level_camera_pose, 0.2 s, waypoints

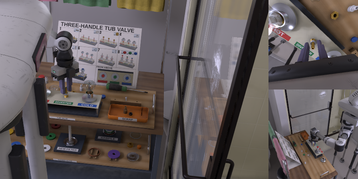R -241 756 1214, -1 100 -1, 65 1 76, 24. Base. Camera 1700, 3 52 85, 100 -7 0
R440689554499600499565501576024 B500500500

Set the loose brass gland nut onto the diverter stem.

R440680554499600499566501575024
